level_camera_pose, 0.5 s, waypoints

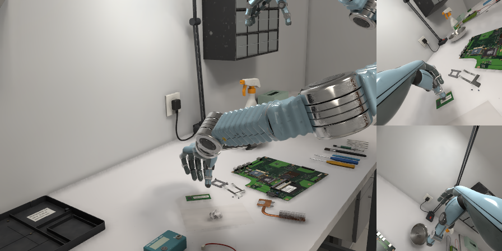R 248 32 1239, 0 100 0, -79 0 61, 108, tips 16 23 126, 25 155 127, 7 155 127, -11 156 122, -28 156 103. L 32 435 968, 0 100 1, 21 1 -98, 29, tips 16 -66 127, 25 -112 127, 7 -112 128, -11 -110 123, -29 -115 106. Camera 491, -1 28 96, 100 4 0
R562508560500600500421500561108t500500500i500500500m500500500r500500500l500500500 L508609492500600501521501402029t500500500i500500500m500500500r500500500l500500500

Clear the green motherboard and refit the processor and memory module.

L502614491499600503513503401032t500501499i500499500m500499500r500496499l500499500
